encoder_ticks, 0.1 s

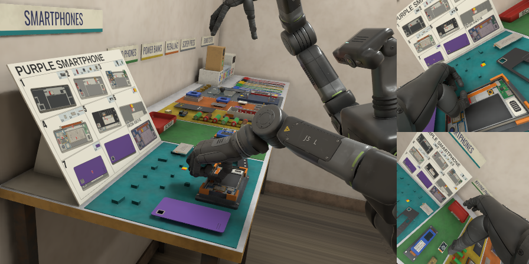R joints 160 23 -85 66 -82 105 -136, 529 -130 341, 0 0 -100, 100 0 0, 96, tips 15 -12 123, 21 106 124, 4 106 125, -13 107 122, -28 104 102. L joints 137 58 -107 117 74 -52 59, 579 173 22, 15 -20 -97, -96 20 -19, 2, tips 17 -35 106, 18 -59 107, 6 -43 74, -10 -40 66, -21 -40 59. Torso joints 96. Base. Camera 601 900 386, 0 -95 -32, -100 -3 9
3864,2313,1077,2796,1116,3239,501,96,15,-12,123,21,106,124,4,106,125,-13,107,122,-28,104,102,3604,2705,834,3379,2886,1456,2720,2,17,-35,106,18,-59,107,6,-43,74,-10,-40,66,-21,-40,59,96,0,0,2048

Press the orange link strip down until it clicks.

3864,2313,1077,2796,1115,3239,501,96,15,-12,123,21,106,124,4,106,125,-13,107,122,-28,104,102,3604,2708,835,3381,2886,1456,2719,2,17,-34,107,18,-59,107,6,-43,74,-10,-40,66,-21,-39,59,96,0,0,2048
